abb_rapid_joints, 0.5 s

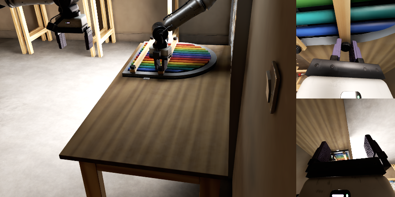R joints 65 7 -85 92 65 -92 84, 442 74 297, 0 0 -100, 0 -100 0, 94. L joints -16 61 -62 120 9 -59 57, 81 301 58, 0 0 -100, 25 97 0, 25. Torso joints 620. Base. Camera 1387 594 669, -83 -23 -50, -24 97 -6
T_ROB_R: MoveAbsJ [64.9,6.8,-85.5,92.4,65.1,-92.3,84.2], vmax, fine, tool0;
T_ROB_R: g_MoveTo 94.0;
T_ROB_L: MoveAbsJ [-16.5,61.0,-62.3,120.3,9.4,-58.8,57.4], vmax, fine, tool0;
T_ROB_L: g_MoveTo 24.7;
Set_torso [619.8];
Set_base [0.0,0.0,0.0];

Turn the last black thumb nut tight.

T_ROB_R: MoveAbsJ [65.0,6.8,-85.4,92.5,65.2,-92.4,84.2], vmax, fine, tool0;
T_ROB_L: MoveAbsJ [-2.1,63.4,-80.3,120.5,7.8,-57.7,3.9], vmax, fine, tool0;
T_ROB_L: g_MoveTo 14.9;
Set_torso [618.8];
